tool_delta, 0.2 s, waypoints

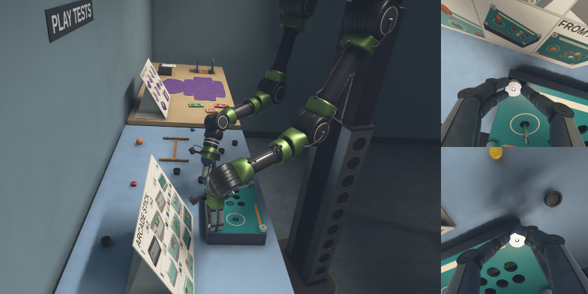R 9 743 1141, 0 100 0, 28 0 96, 14, tips 0 -16 144, 12 9 145, -12 22 147. L 36 742 873, 0 100 0, -29 0 96, 18, tips 0 19 145, 12 -17 146, -12 -16 146. Base. Camera 820, 4 46 89, 100 -8 0

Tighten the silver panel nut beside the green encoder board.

R499499496500500490505t500496500i500504501m500503500 L502499496500500490505t500503500i500496500m500497500 B500500500
